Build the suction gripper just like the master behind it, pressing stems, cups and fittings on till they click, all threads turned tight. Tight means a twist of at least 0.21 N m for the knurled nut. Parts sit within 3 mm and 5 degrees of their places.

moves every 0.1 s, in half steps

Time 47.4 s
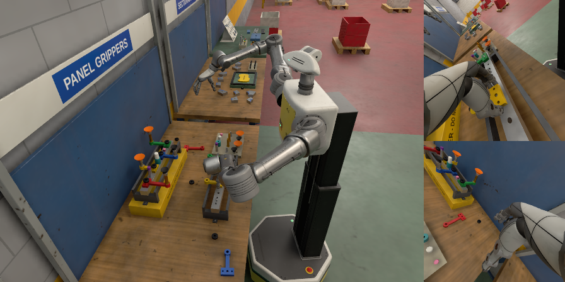C536 R477705665500600500403500475103t509490633i525612635m507613635r489613631e588640683 L495762511497600501482500402050t513483634i525417635m507417635r489453560e514669413

L504508498t500463490
L504510498t500463490
L504510498t500463490
L503508499t500463490
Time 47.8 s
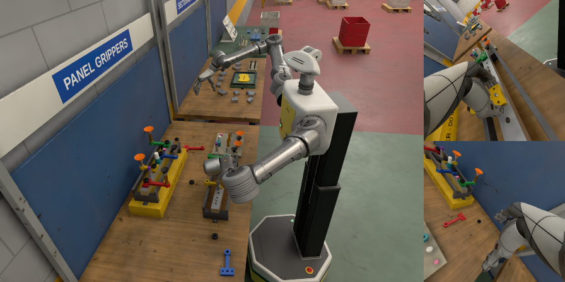C536 R477705665500600500403500475103t509490633i525612635m506613635r489613631e588640683 L495764511498600501482500402050t513483634i525417635m507417635r489453560e514671414

L503504499t500463490
Lt500463490
Lt500463490
Lt500463490
Lt499475495i499512498m500512497
Lt500494500i500503500m500503500
Lt500501500i500499500m500499500
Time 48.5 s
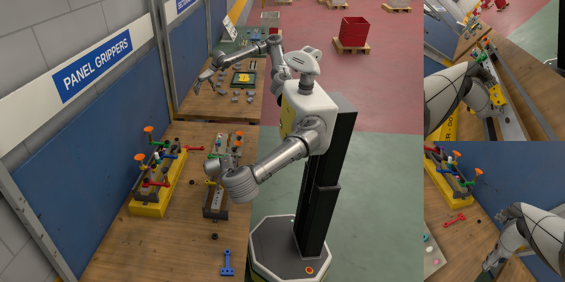C536 R477705665500600500403500475103t509490633i525612635m506613635r489613631e588640683 L495764511497600501482500402051t513484634i526417635m507417635r489453560e514672414

hold
Lt500500499i500499500m500499500
Li500499500m500499500
Lt500503500i500496500m500496500
Lt499506500i500492500m500493500r500502504
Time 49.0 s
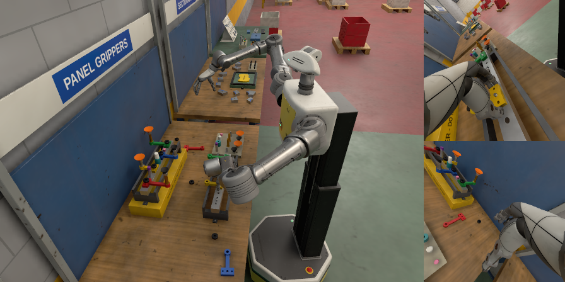C536 R477705665500600500403500475103t509490633i525612635m507613635r489613631e588640683 L495764511498600501482500402056t513486633i526415635m507414635r489453560e514672414

Li500490500r500503507
Lt500502500i500492500m500497500r500503507
Lt500499500i500497500r500501506
Li500502500r500500504
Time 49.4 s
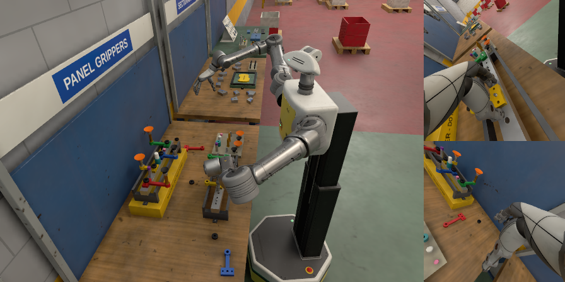C536 R477705665500600500403500475103t509490633i525612635m507613635r489613631e588640683 L495764511498600501482500402068t512491634i526405635m507409635r489456568e514672414

Li500504500r500500503
hold
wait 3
L502500497
hold
